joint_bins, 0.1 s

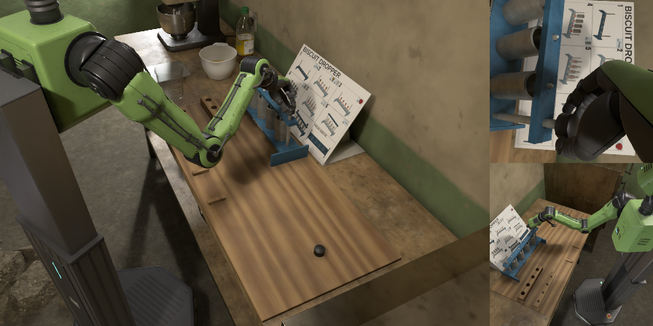R joints 25 15 101 -83 -37, 600 -313 226, 13 -58 -80, 92 37 -11, 30, tips 15 24 124, 24 69 126, 6 68 126, -10 40 66. Torso joints 887. Base. Camera -378 -855 969, 60 45 -66, 60 -80 0

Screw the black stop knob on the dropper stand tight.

132 129 124 122 146 36 128 129 128 128 129 127 128 129 128 128 128 128 128 128 128 128
